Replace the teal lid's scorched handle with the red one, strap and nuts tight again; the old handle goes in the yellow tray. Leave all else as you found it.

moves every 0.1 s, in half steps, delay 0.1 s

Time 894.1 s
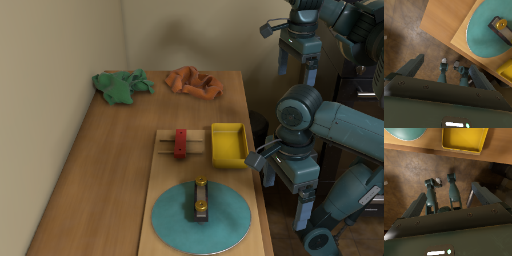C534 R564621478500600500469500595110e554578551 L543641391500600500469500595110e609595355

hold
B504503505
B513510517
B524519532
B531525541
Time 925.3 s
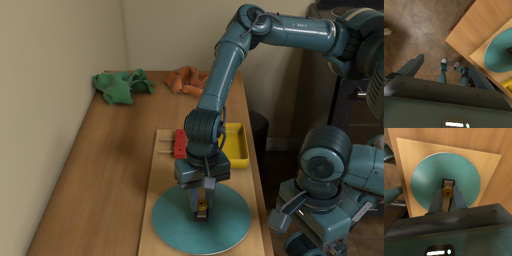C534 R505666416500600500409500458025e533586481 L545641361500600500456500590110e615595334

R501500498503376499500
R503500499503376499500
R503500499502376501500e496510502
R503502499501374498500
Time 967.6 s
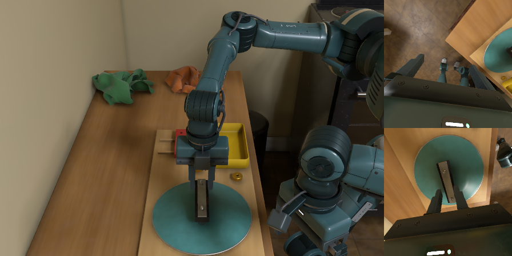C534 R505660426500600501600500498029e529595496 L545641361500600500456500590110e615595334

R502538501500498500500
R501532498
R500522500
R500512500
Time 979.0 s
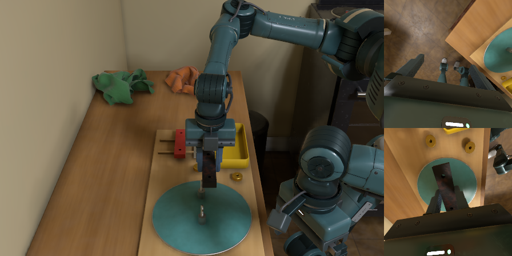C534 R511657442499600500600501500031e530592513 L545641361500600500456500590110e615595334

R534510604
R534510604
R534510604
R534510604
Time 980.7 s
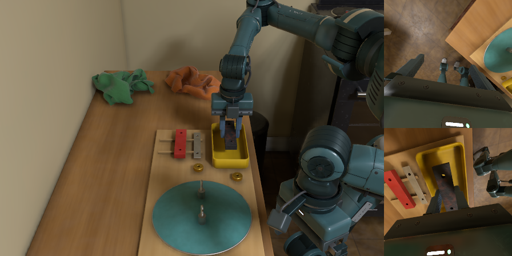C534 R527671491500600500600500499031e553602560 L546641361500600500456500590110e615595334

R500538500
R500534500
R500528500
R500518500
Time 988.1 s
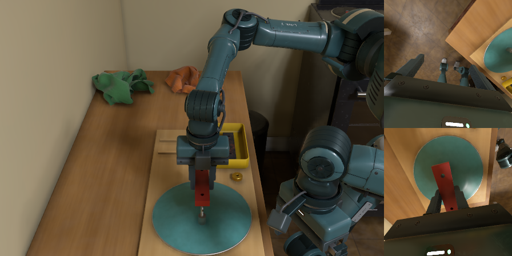C534 R506661426500600500600500499031e529594496 L545641361500600500456500590110e615595334

hold
hold
hold
R498502499
R498506499
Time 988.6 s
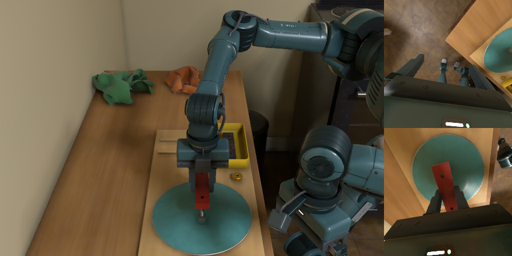C534 R506662426500600500600500499031e529594496 L545641361500600500456500590110e615595334

R500508500
R500510500
R500510500
R500512500
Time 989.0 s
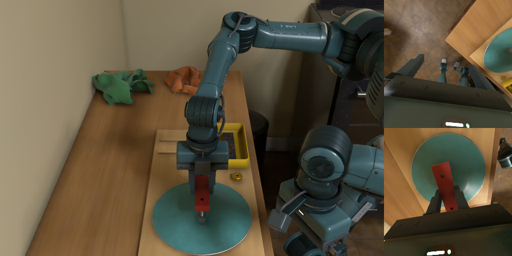C534 R505664426500600500600500499031e529595496 L545641361500600500456500590110e615595334

R500512500
R500512500
R500510500
R500510500
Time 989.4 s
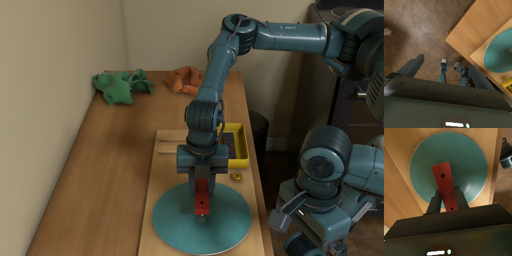C534 R505666426500600500600500499031e528596496 L545641361500600500456500590110e615595334

R500510500
R500510500
R500510500
R500510500
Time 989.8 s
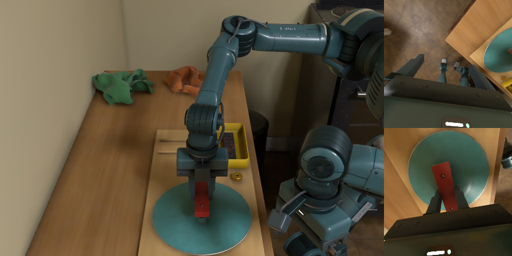C534 R505668426500600500600500499031e528598495 L545641361500600500456500590110e615595334

R500510500
R500510500
R500512500
R500512500
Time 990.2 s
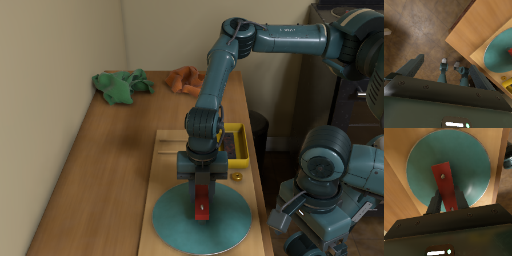C534 R505671426500600500600500499031e528599495 L545641361500600500456500590110e615595334

R500510500
R502508501
R503506499
R503506499500498500500
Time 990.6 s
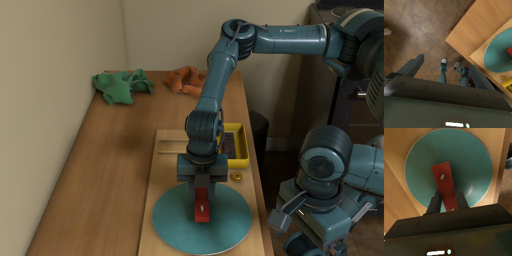C534 R505672426500600500600500499031e528600495 L546641361500600500456500590110e615595334

R500500500
hold
hold
hold
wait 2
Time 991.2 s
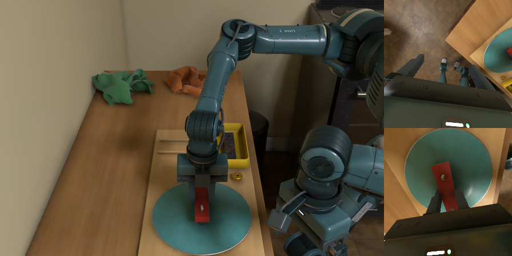C534 R505672426500600500600500499031e528600495 L546641361500600500456500590110e615595334

R500500500500500500511
hold
hold
hold
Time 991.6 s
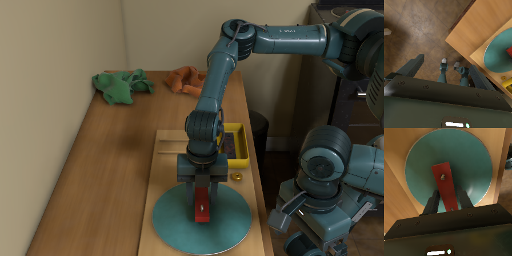C534 R505672426500600500600500499042e528600495 L545641361500600500456500590110e615595334

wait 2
R502478501
R500454507500500500497
R498442534
R497446569500502500495
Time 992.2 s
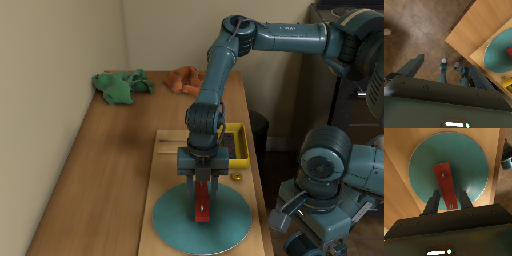C534 R505666427500600500600500500039e528597496 L545641361500600500456500590110e615595334

R497468595
R496488608
R497504614
R496508616501500498496
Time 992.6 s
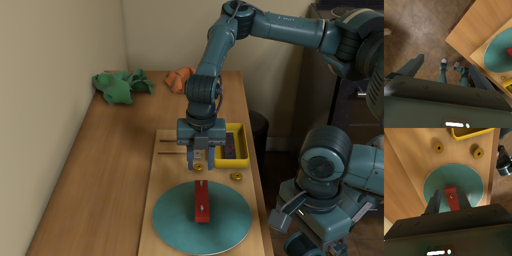C534 R505660447499600500600501499036e529593514 L545641361500600500456500590110e615595334

R496512616
R496512616e536504593
R497510614
R496512613
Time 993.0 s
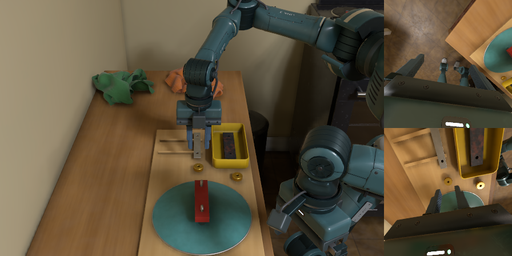C534 R504663471500600500600500499032e535595535 L545641361500600500456500590110e615595334

R496524608
R497536592500502500497
R500542561
R501540532
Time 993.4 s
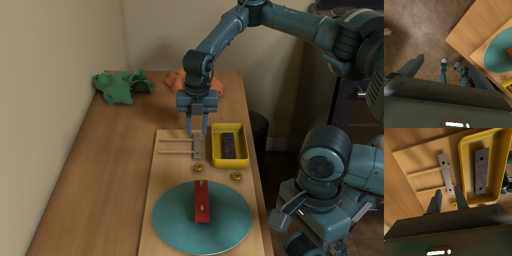C534 R504668492500600499600500498029e545599551 L545641361500600500456500590110e615595334

R499526509
hold
R498500499
hold
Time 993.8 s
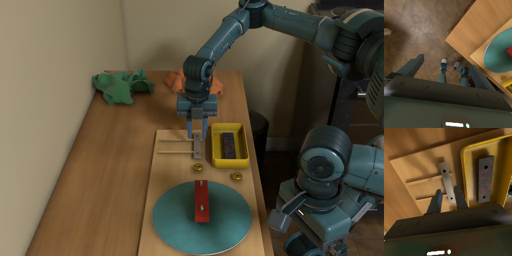C534 R504673494500600500600500498029e546601553 L545641361500600500456500590110e615595334

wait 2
R502516501500498500500
R502532501
R502538501
R501534498
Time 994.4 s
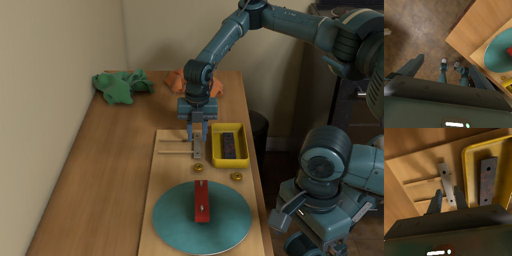C534 R504677494500600500600500499029e546602553 L545641361500600500456500590110e615595334

R500522500
R500512500
hold
hold
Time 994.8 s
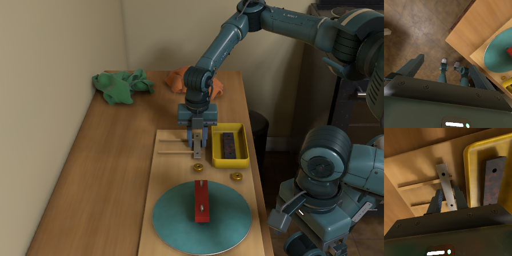C534 R504681494500600500600500499029e545603552 L545641361500600500456500590110e615595334

hold
R500500500500500500484
hold
hold
hold
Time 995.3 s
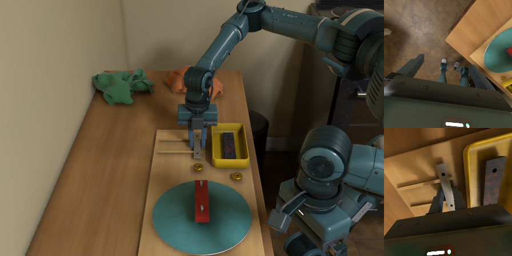C534 R504681494500600500600500499020e545603552 L545641361500600500456500590110e615595334

hold
R500500500500500500493
R500500500500500500504
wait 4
R500480500
R500458493
R500436474e495478492
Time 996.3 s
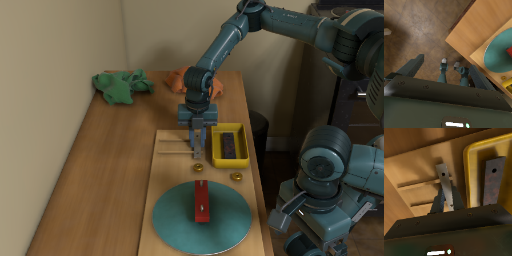C534 R504680494500600500600500499019e545603552 L545641361500600500456500590110e615595334

R501430453e483470475
R501436430
R503448412
R502462402
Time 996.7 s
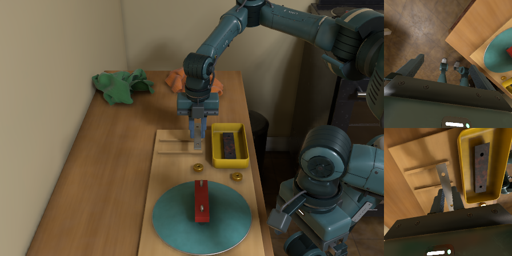C534 R504667485500600500600500499019e543598548 L545641361500600500456500590110e615595334

R501470400
R503478398
R504482396e468482412
R504484396e473484410
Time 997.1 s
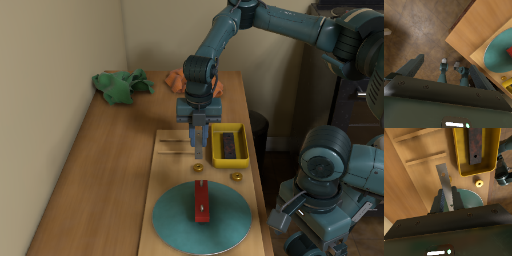C534 R504660465500600500600500499019e534594532 L545641361500600500456500590110e615595334

R503482398e479486409
R503486398
R503490398
R503504405
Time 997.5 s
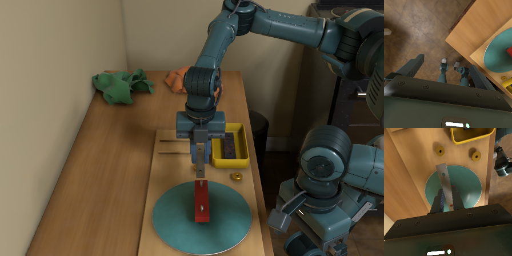C534 R505656443500600500600500499019e530591513 L545641361500600500456500590110e615595334

R503520419
R503532450
R499534478
R499522497
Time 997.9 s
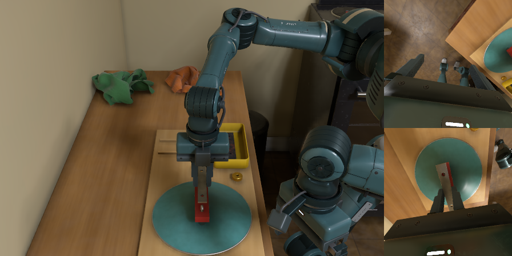C534 R506659427500600500600500499019e529594497 L545641361500600500456500590110e615595334

hold
hold
hold
R500502500
R498504499
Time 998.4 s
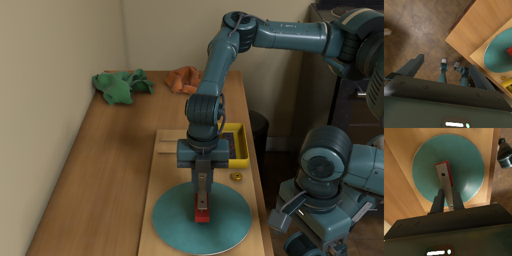C534 R506662426500600500600500499019e529595496 L545641361500600500456500590110e615595334

R500508500
R500510500
R500510500
R500508500
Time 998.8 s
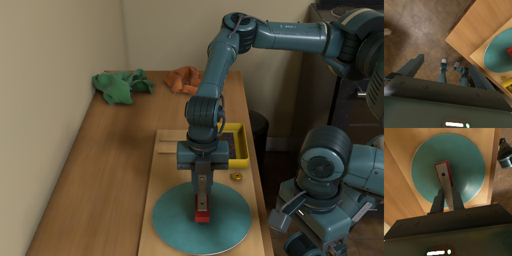C534 R506664426500600500600500499019e528596496 L545641361500600500456500590110e615595334

R500510500
R500510500
R500510500
R500510500
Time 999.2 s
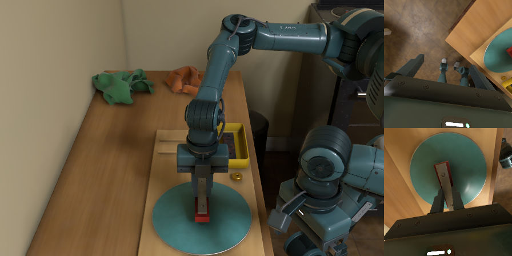C534 R505666426500600500600500499019e528597496 L545641361500600500456500590110e615595334

R500510500
R500510500
R500510500
R500510500
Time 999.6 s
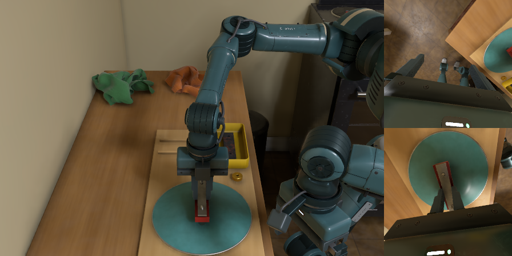C534 R505668426500600500600500499019e528598496 L545641361500600500456500590110e615595334

R500510500
R500500500
hold
hold
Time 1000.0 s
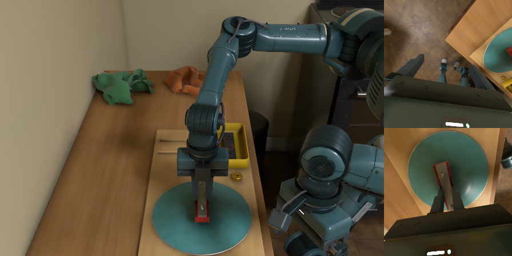C534 R505668426500600500600500499019e528598496 L546641361500600500456500590110e615595334

hold
hold
hold
R500500500500498500510
R499500502500498500509
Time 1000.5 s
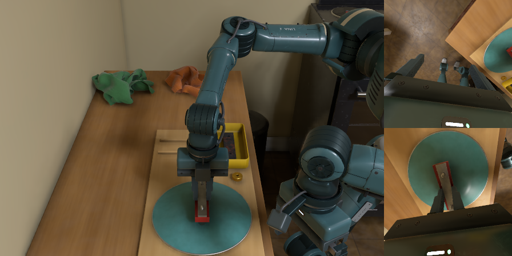C534 R506668426500600500600500499019e528598496 L545641361500600500456500590110e615595334

hold
hold
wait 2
R500480500500498500500
R500462507500492500504
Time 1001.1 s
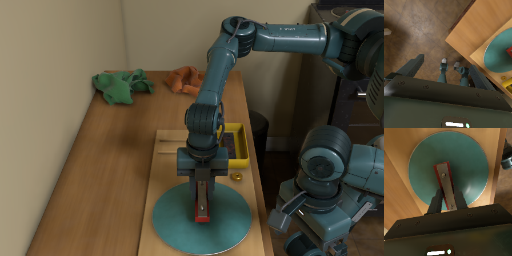C534 R505668427500600500600500500028e528598496 L545641361500600500456500590110e615595334

R498456537500470500500
R496472571502446501503
R494492596500432500500
R496508604500426500504
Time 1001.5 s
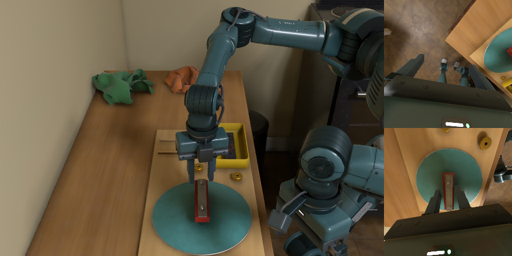C534 R505661436499600500596500526035e528595504 L545641361500600500456500590110e615595334

R497518607501426498500
R495524606503426499500
R497536595503430499500
R497546581500434500500
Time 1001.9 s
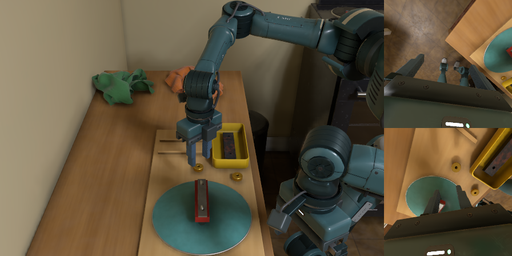C534 R504665458499600500570500571039e531597524 L545641361500600500456500590110e615595334

R499548551500450500500e513514536
R500540523500468500500
R500524507503484499500
hold
